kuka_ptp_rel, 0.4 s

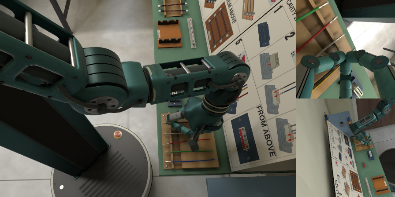R joints -60 22 58 -20 -96 -116, 229 275 820, -50 -29 -81, -86 26 44, 2, tips 0 -10 152, 8 4 151, -8 5 152. Torso joints 787. Base. Camera 362 77 1409, -36 30 -88, 71 70 -5

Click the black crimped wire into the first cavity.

PTP_REL {A1 -1.67, A2 -7.08, A3 17.22, A4 -2.01, A5 -1.28, A6 -0.80}
GRIP(0.0)
